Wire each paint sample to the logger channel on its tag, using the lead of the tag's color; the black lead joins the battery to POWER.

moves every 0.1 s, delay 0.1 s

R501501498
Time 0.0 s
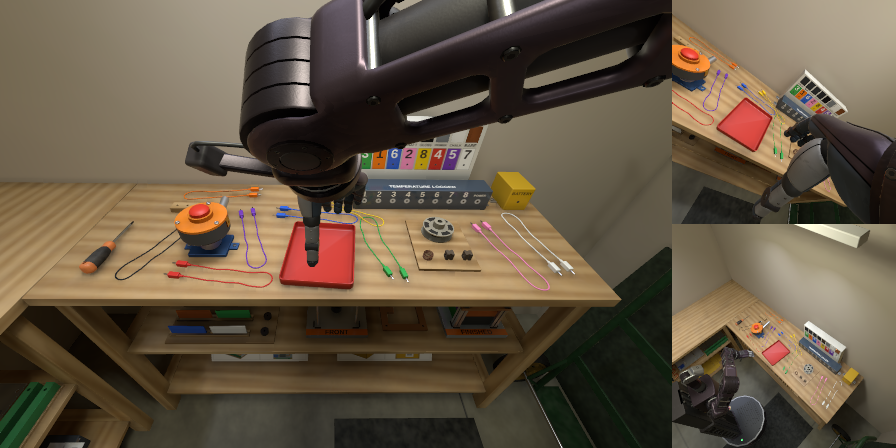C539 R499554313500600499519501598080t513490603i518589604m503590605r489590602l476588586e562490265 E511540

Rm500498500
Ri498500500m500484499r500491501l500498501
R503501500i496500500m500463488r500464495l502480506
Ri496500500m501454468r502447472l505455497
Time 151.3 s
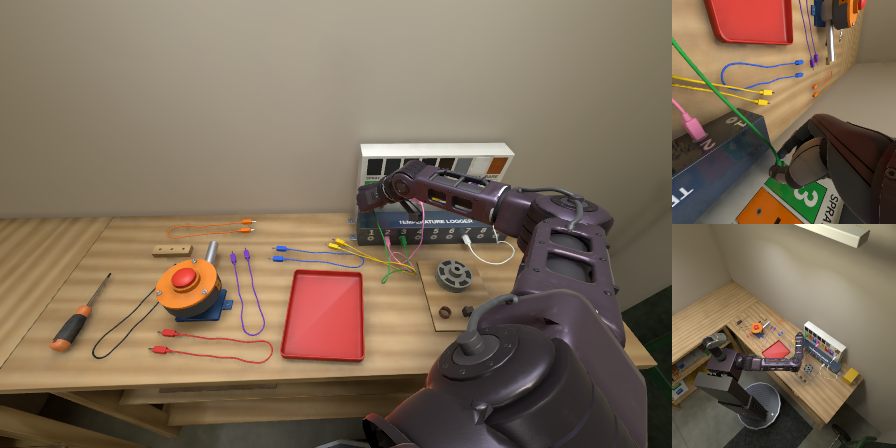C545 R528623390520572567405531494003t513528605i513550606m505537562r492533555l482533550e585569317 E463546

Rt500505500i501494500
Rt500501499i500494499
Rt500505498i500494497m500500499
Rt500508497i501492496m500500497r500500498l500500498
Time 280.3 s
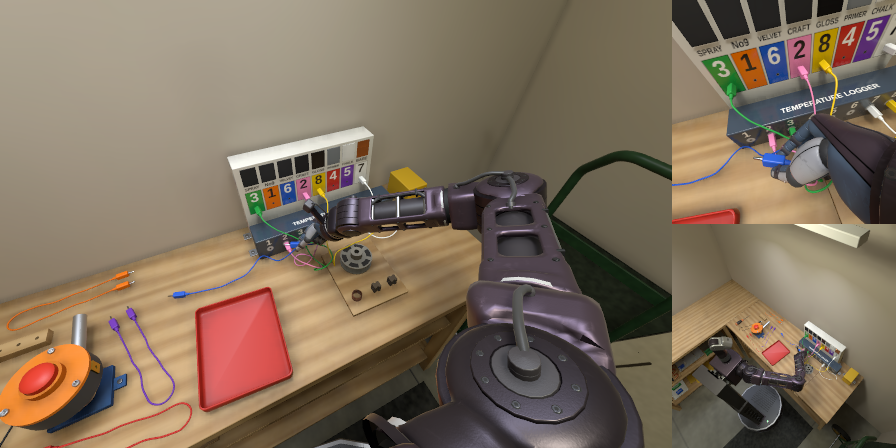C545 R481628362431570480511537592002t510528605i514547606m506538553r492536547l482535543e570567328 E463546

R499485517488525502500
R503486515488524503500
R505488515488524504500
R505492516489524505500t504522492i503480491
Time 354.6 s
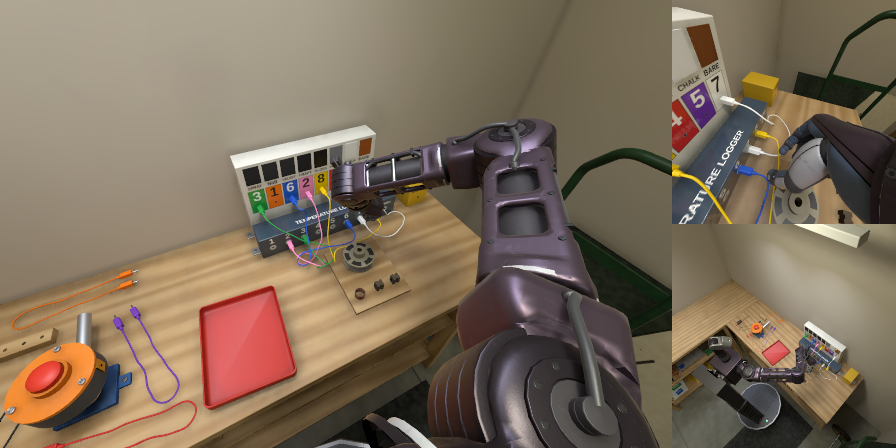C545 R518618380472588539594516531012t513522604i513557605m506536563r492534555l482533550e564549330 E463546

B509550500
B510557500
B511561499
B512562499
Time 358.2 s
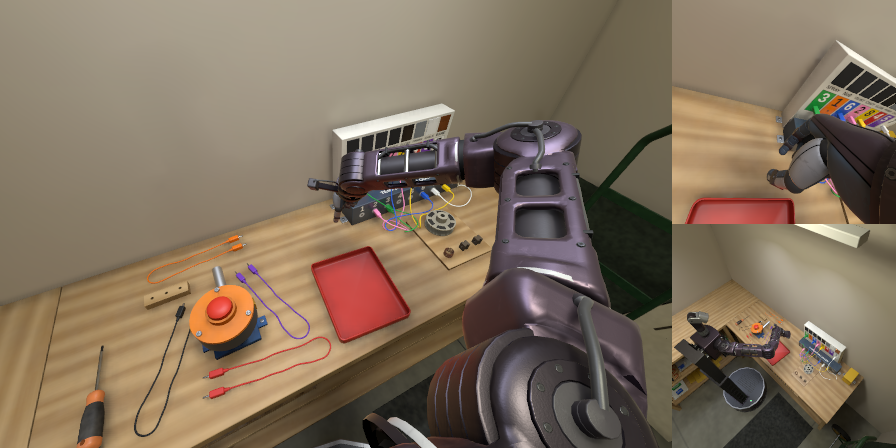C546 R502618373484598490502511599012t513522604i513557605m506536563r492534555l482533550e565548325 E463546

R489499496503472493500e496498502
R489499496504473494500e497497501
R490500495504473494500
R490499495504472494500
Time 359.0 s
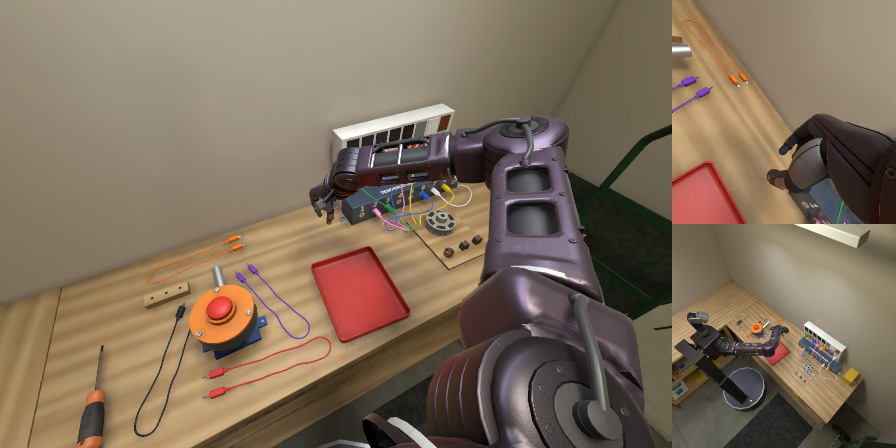C546 R494618371508600498431507572012t513522604i513557605m506536563r492534555l482533550e562547327 E463546

R483508492506473497500
R481509491507473498500
R481510491507473499500
R481510491507472499500
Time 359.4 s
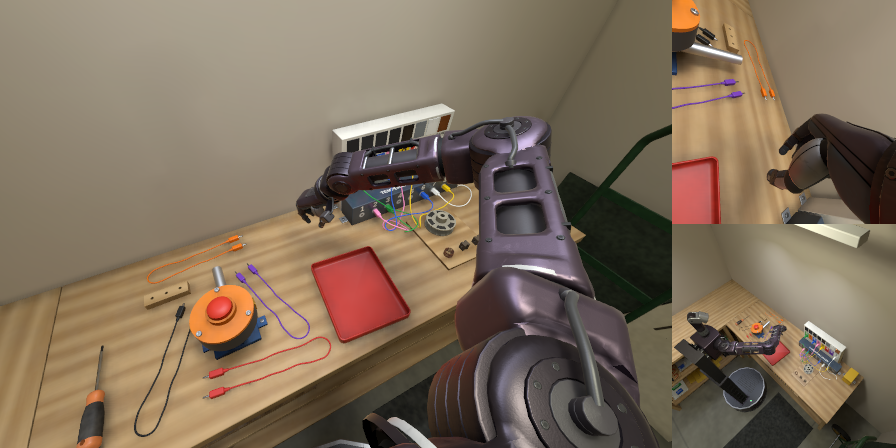C546 R487621369511599511409505541012t513522604i513557605m506536563r492534555l482533550e559548328 E463546

R482510492508472500500
R482510491508472500500
R482510491508473501500
R481510492507473502500
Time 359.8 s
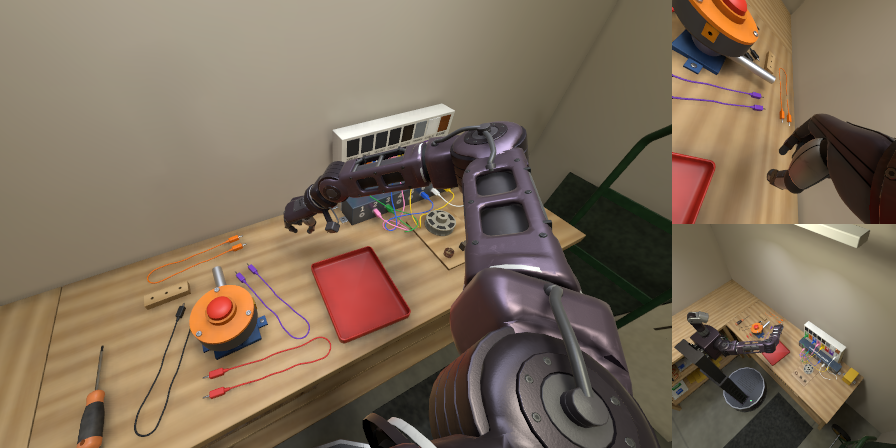C546 R480625366504597525400504503012t513522604i513557605m506536563r492534555l482533550e554551330 E463546

R481510492507472503500
R481511491507472503500
R476515490507472504500
R468519488506473504500e473527501
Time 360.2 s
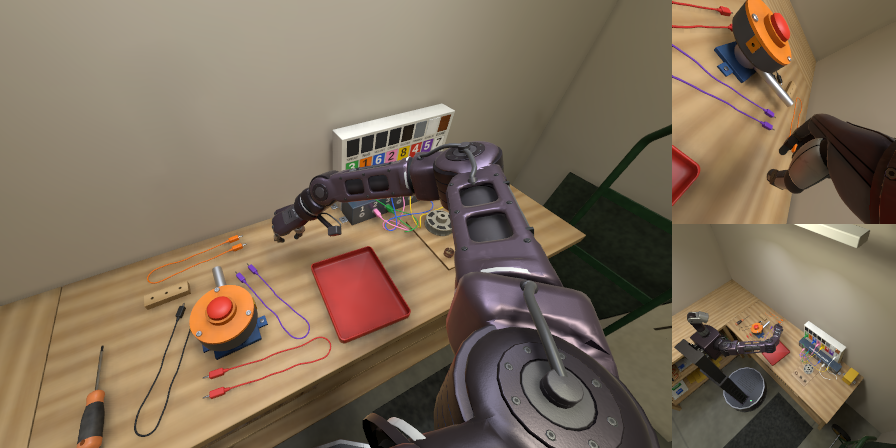C546 R471630363489594533406502465012t513522604i513557605m506536563r492534555l482533550e550559330 E463546

R460523486505476504500e464527500
R456525484504480504500e458529498
R461522485503486503500e463525495
R471516489503490502500e471518495
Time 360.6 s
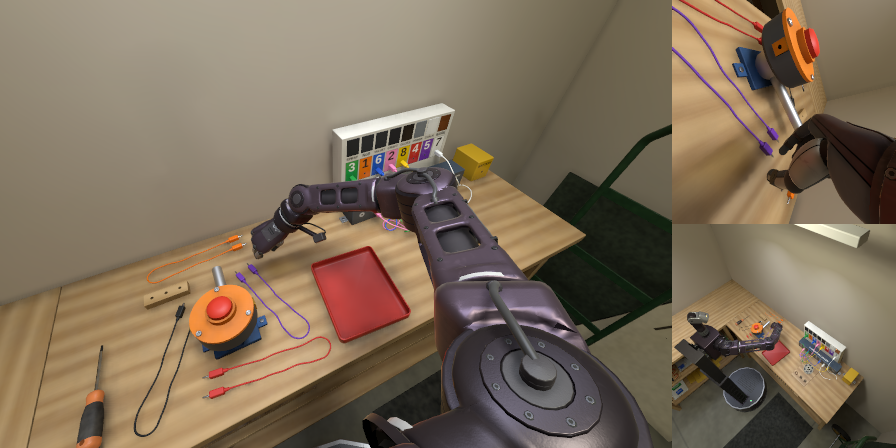C546 R456639358473591532424500435012t513522604i513557605m506536563r492534555l482533550e536571330 E463546

R484508494e483510497
R494503497501498501500e494504498
hold
hold
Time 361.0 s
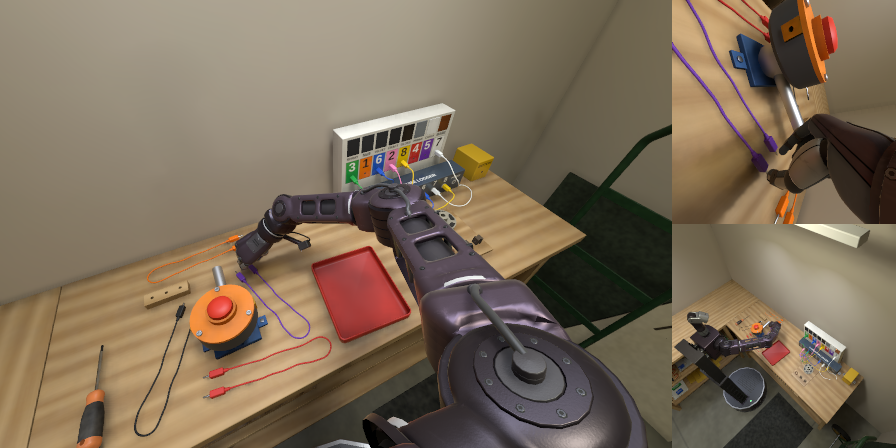C546 R448643355468589532430500428012t513522604i513557605m506536563r492534555l482533550e528576329 E463546

hold
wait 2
R500498498
R499497497
R499497497
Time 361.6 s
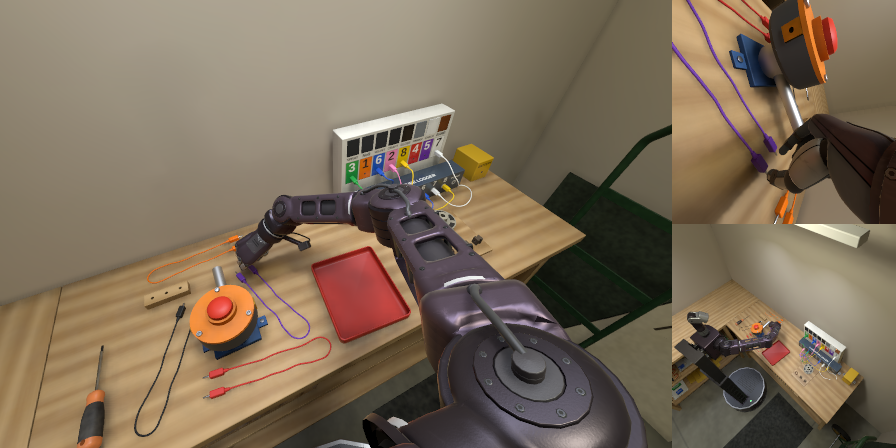C546 R447643355467589532430500428012t513522604i513557605m506536563r492534555l482533550e528576329 E463546

hold
hold
R501509499
R502519500
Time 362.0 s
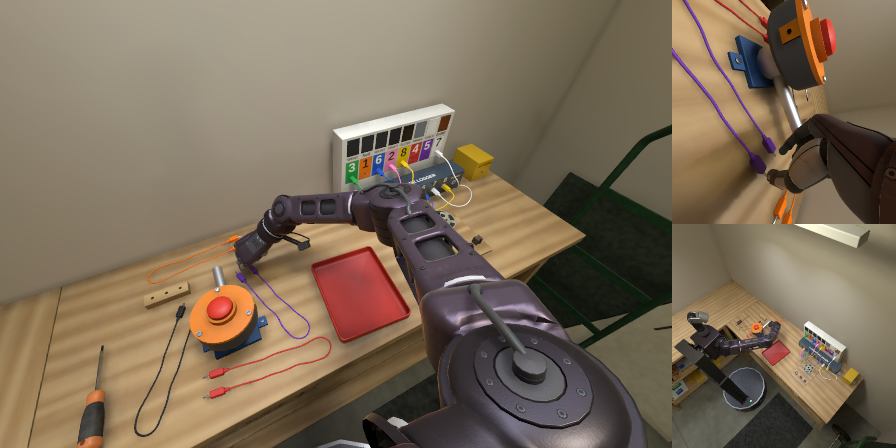C546 R447643355467589532430500428012t513522604i513557605m506536563r492534555l482533550e528575329 E463546

R501521499
R500516499
R500509499
hold
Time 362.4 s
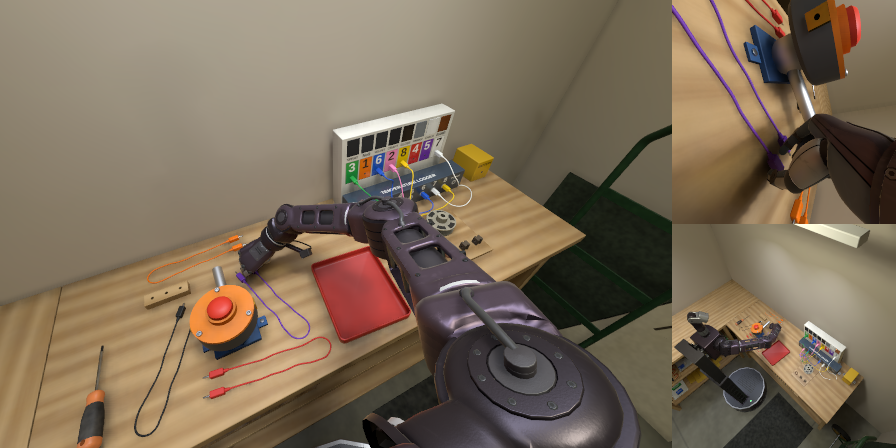C546 R448651355467589532430500428012t513522604i513557605m506536563r492534555l482533550e525581327 E463546

hold
hold
Rt500504500i500496500
hold
Rt500504500i500495500
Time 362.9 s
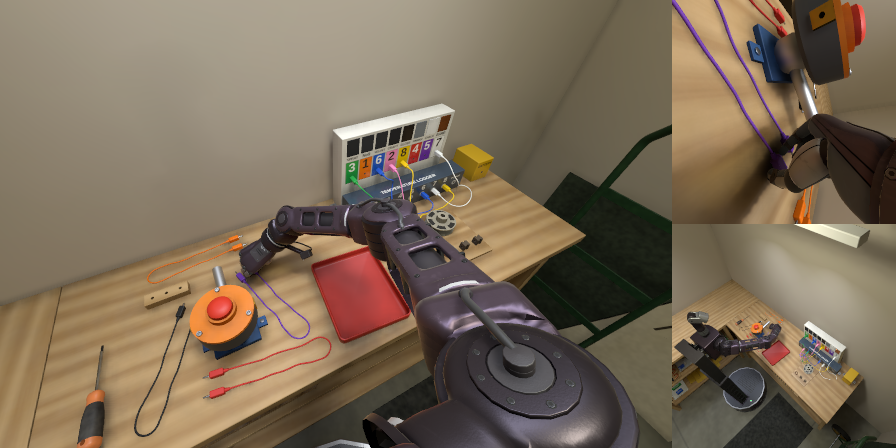C546 R448651355467589532430500428010t513523604i513556605m506536563r492534555l482533550e525582326 E463546

Rt499504500i500495500
Rt499504500i500495500
Rt500504500i501495500
Rt500501499i500498499
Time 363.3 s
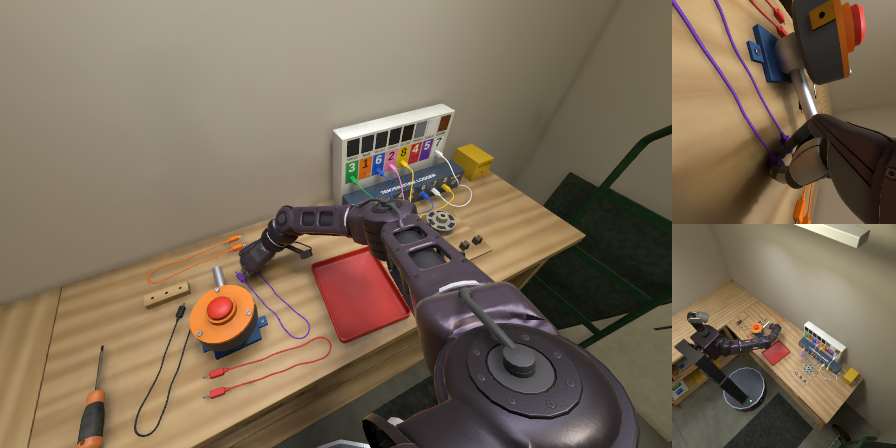C546 R448651355467589532430500428003t512527605i513551606m506536563r492534555l482533550e525581326 E463546

Rt501506498i501494498m500500499r500500499l500500499
Rt501510496i501490496m500500497r500500497l500500498
Rt501512496i502489496l501500498
Ri502489496m500500497l501500498
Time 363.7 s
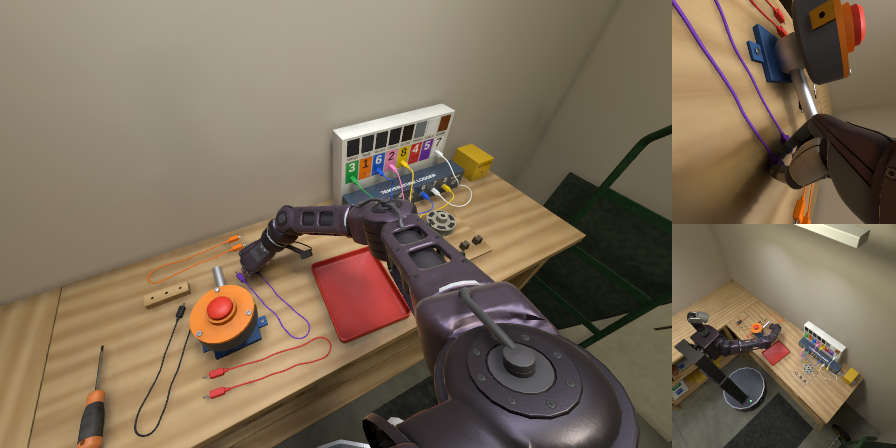C546 R448651355467589532430500428002t513528604i513549605m506537561r492534553l482533549e525581326 E463546

Rm500500497r500500498l501500498
Rr500500498l500500498
Rm500500497r500500498l500500498
hold
R500497498t502513496i502487495m500500497r500500498l500500498
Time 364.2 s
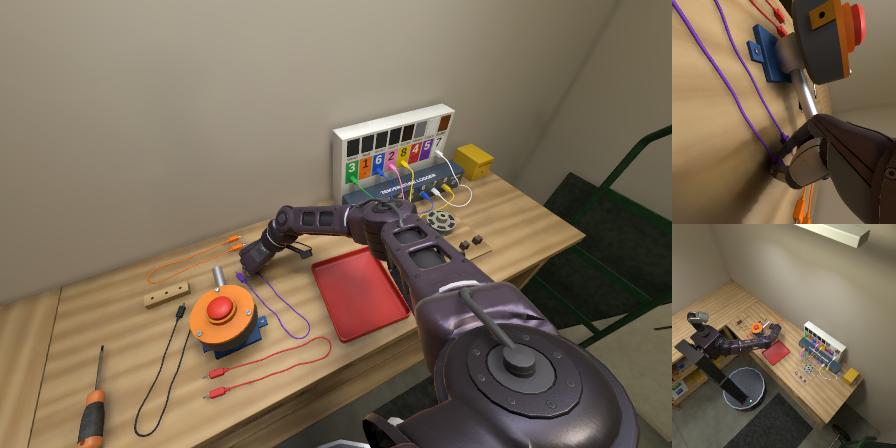C546 R448651355467589532430500428002t513529604i513549605m506537556r492534551l482533546e525581326 E463546

R500486498t502517494i503483493r500500498
R500473498t502518494i503482493m500500498l500501498
R501462496i503482492m500501498r500501499e514473511
R503457492e518468511
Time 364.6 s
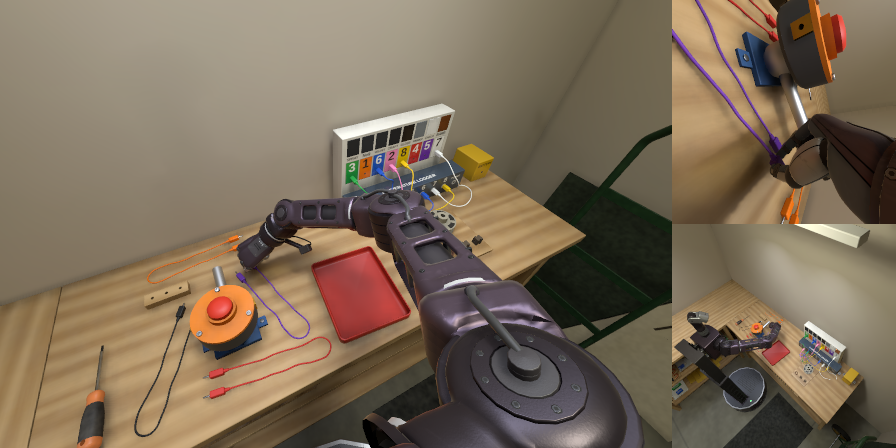C546 R448644355467589532430500428001t513529604i514549605m506537554r492534549l482534544e528578328 E463546

R506454486r499501499l500501499e523466509
R508453482
R508460483
R506470486
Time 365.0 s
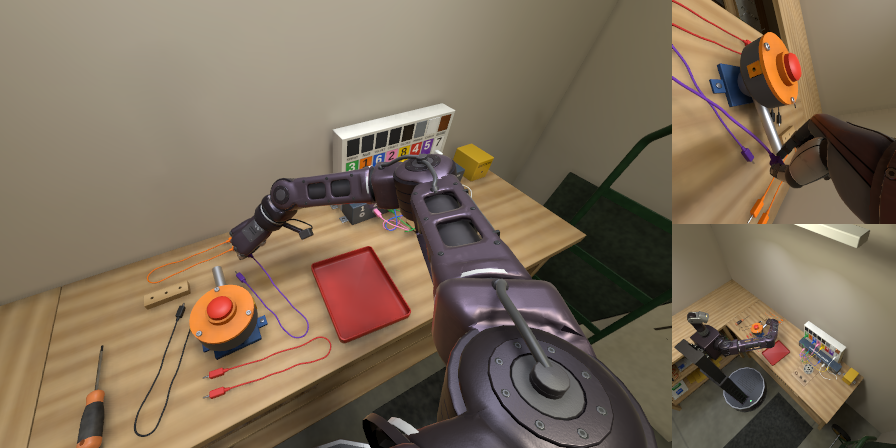C546 R450625350467589532430500429002t513529604i514549605m506538553r491535547l482535543e536564332 E463546

R503483492t503518493r500501499
hold
hold
hold
